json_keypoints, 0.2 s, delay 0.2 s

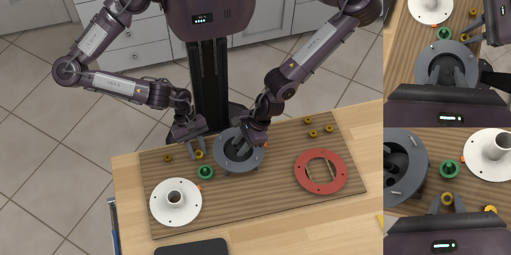R 427 -123 28, 52 15 -84, 27 -96 0, 30. L 466 4 88, 7 -45 -89, -99 -15 0, 34. Base. Camera 1159 -160 1366, -53 2 -85, 17 98 -8
{"right": {"points": [364.9, -140.6, 129.4, 420.4, -98.8, 28.4, 434.1, -146.9, 28.4]}, "left": {"points": [457.9, 58.0, 195.0, 439.3, 0.3, 88.0, 493.1, 8.4, 88.1]}, "base": [0.0, 0.0, 0.000]}

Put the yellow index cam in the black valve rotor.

{"right": {"points": [365.8, -141.0, 180.7, 424.7, -111.7, 79.8, 430.7, -130.8, 79.7]}, "left": {"points": [462.3, 72.5, 236.0, 436.8, 16.3, 127.9, 502.5, 25.6, 127.9]}, "base": [0.1, -0.1, 0.000]}
